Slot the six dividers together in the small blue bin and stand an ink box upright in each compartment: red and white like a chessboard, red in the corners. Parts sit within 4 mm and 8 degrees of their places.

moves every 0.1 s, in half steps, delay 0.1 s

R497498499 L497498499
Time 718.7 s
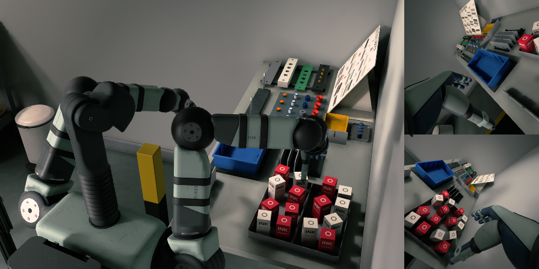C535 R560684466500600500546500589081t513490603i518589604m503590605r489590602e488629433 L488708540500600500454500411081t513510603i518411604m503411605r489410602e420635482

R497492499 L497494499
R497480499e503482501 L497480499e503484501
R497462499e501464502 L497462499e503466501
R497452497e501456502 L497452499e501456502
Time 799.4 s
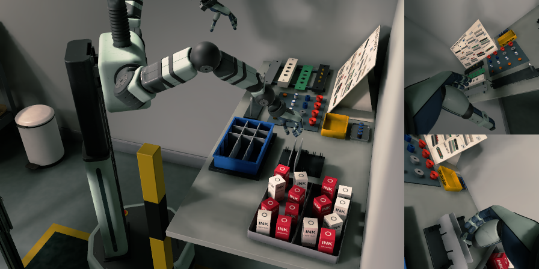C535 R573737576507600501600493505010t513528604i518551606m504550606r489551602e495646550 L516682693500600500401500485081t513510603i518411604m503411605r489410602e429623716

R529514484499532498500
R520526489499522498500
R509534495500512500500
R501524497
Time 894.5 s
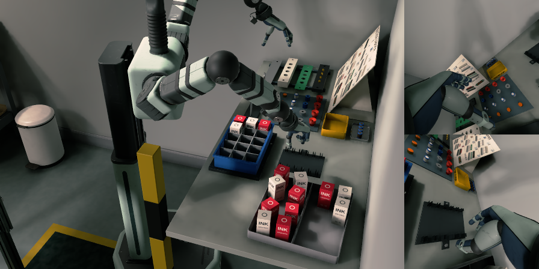C535 R575737555501600501591499540026t513512605i512566606m505537562r492534556e506640520 L565682650500600500401500511081t513510603i518411604m503411605r489410602e487623695

R534498411498536501500
R534498411498536501500
R534498411500538500500
R535498413500538500500
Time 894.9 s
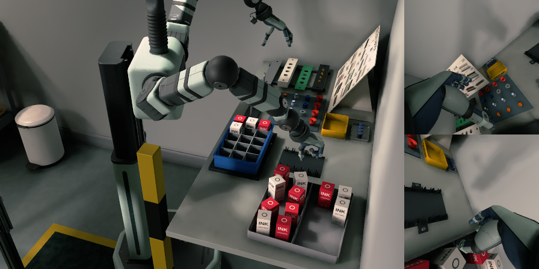C535 R582736536500600500599500514026t513512605i512566606m505537562r492534556e506642516 L565682650500600500401500511081t513510603i518411604m503411605r489410602e487623695

R534498411500538500500
R535498413500536500500
R534498411499536498500
R533500414498536501500
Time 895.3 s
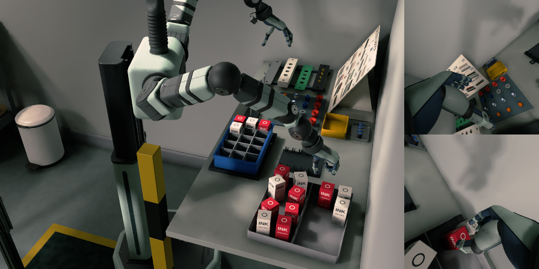C535 R589736519500600501599500489026t513512605i512566606m505537562r492534556e508646515 L565682650500600500401500511081t513510603i518411604m503411605r489410602e487623695

R533502418498536501500
R527508435500530500500
R516520457499518498500
R508520479499510498500
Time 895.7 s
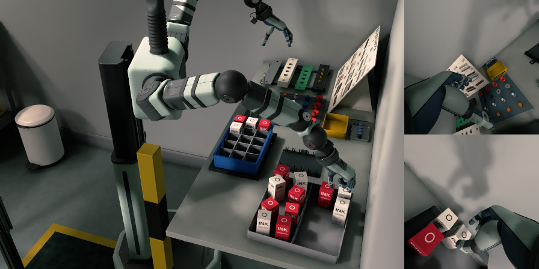C535 R597737499499600500592501461026t513512605i512566606m505537562r492534556e512653516 L565682650500600500401500511081t513510603i518411604m503411605r489410602e487623695

R501510491
R498500501
hold
hold
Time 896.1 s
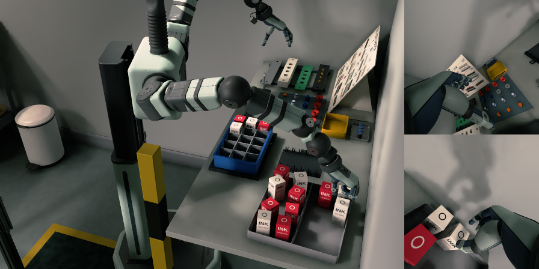C535 R598740496500600500590500457026t513512605i512566606m505537562r492534556e514656516 L565682650500600500401500511081t513510603i518411604m503411605r489410602e487623695

hold
hold
R497498503
hold
hold
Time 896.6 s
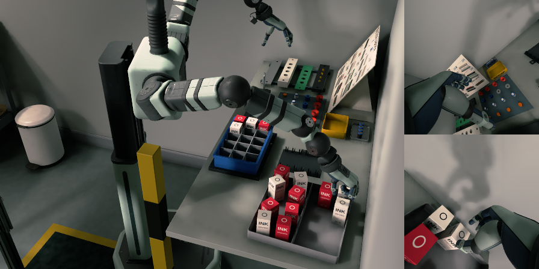C535 R598740496500600500590500457026t513512605i512566606m505537562r492534556e514656516 L565682650500600500401500511081t513510603i518411604m503411605r489410602e487623695

hold
R496514495t500497500i500503500
R495528491
R495536491
R497532497
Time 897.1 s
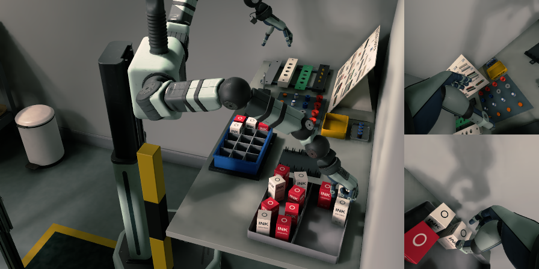C535 R598743495500600500590500457029t513511605i512568606m505537562r492534556e515658515 L565682650500600500401500511081t513510603i518411604m503411605r489410602e487623695

R498518501
hold
hold
R496498501
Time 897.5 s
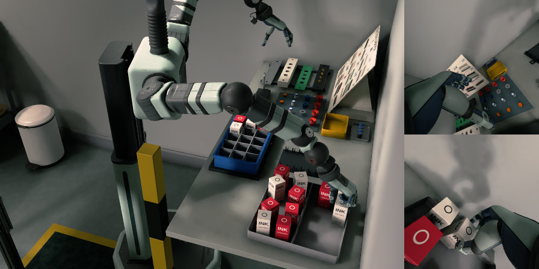C535 R598748495500600500590500457030t513510605i512569606m505537562r492534556e516661515 L565682650500600500401500511081t513510603i518411604m503411605r489410602e487623695

hold
hold
Rt500504500i500497500
R498498501t500505500i500495500
Rt500505500
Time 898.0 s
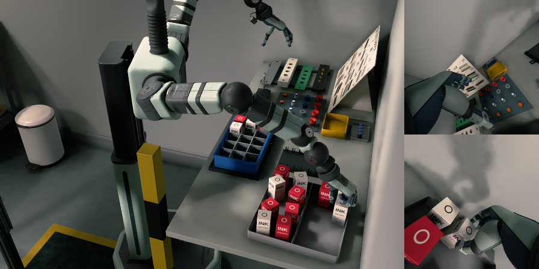C535 R598748495500600500590500457029t513511605i512568606m505537562r492534556e516661515 L565682650500600500401500511081t513510603i518411604m503411605r489410602e487623695

Rt500505500i500495500
Rt500503499i501495499
Rt501519496i502480495m500500498r500500498
Rt503533489i505467488m500500497
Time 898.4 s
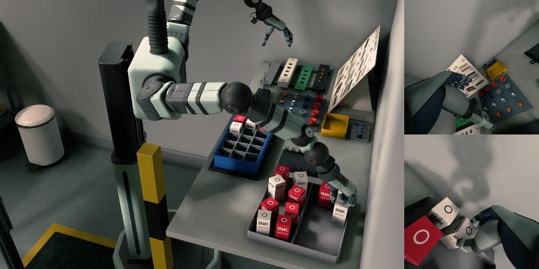C535 R598748495500600500590500457023t513514605i513564605m505537562r492534556e516661515 L565682650500600500401500511081t513510603i518411604m503411605r489410602e487623695

Rt504537486i505465486r500500497
Rm500500497
Rt503531489i505470489m500500497r500500498
Rt502526492i503474492r500500498
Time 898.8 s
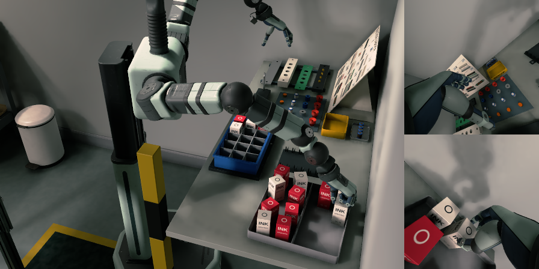C535 R598748495500600500590500457020t513516604i513562605m505537559r492534553e516661515 L565682650500600500401500511081t513510603i518411604m503411605r489410602e487623695

Rt502521495i501479495m500500497r500500498
Rt503517496i498482495r500500498
Rt503513497i501486497m500500498r500500498
R496486501t502510498i501489498m500500498r500500498
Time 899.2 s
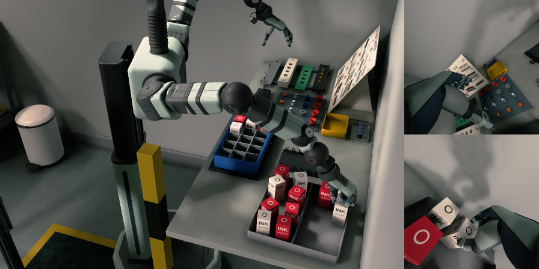C535 R598748495500600500590500457021t512516604i513563605m505537556r492534551e516661515 L565682650500600500401500511081t513510603i518411604m503411605r489410602e487623695

R496462501t501508499i501491499m500500498r500500498
R496434501t500510498i501489498m500501498r500501498
R497410503t501516497i502485497e484458501
R496394506498498501500t501519496i502482496
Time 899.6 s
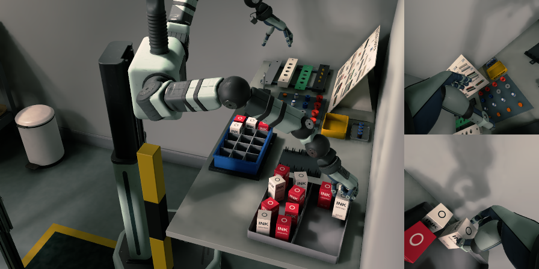C535 R597739495500600500590500457022t513515604i512563605m505537553r492535548e514656515 L565682650500600500401499511081t513510603i518411604m503411605r489410602e487623695

R492392513500494500500t501521495i502480495r499501499
R481414531500486500500i502480495
R468452558500474500500t501520495
R458484579498464501500t501518496i503482496
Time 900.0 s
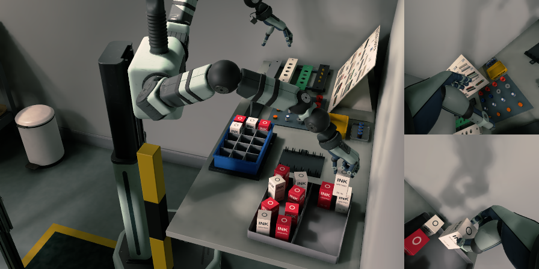C535 R595719500501600500593499464022t513516604i512563605m505538553r491536547e507644516 L565682650500600500401500511081t513510603i518411604m503411605r489410602e487622695

R455496584501460502500t501517496i503483496
R455498584501460502500t501516497
R457500583500462500500i502484497
R455500584500462500500
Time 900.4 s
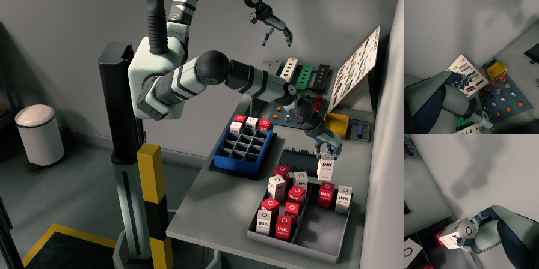C535 R586719518500600500600500493022t513516604i513563605m505538553r491536547e500637515 L565682650500600500401500511081t513510603i518411604m503411605r489410602e487622695

R455500584500460500500t501515497
R455500584500460500500t500515497i502485497
R457500583501462502500t500514497i502486497e492494501
R457500583501462502500t500513497
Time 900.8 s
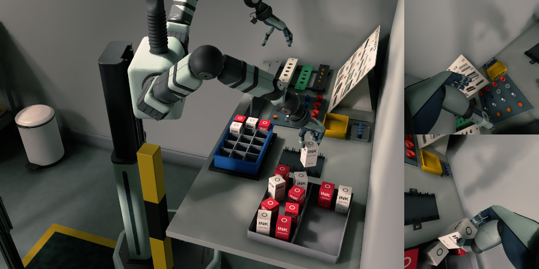C535 R578719536500600499598500522022t513516604i513563606m505538553r491536547e496633515 L565682650500600500401500511081t513510603i518411604m503411605r489410602e487622695

R457500583502462499500i501487497
R455500584500460500500t501513498
R455500584501460502500t501517497i501484497
R455500584501462502500t501519496i502482496
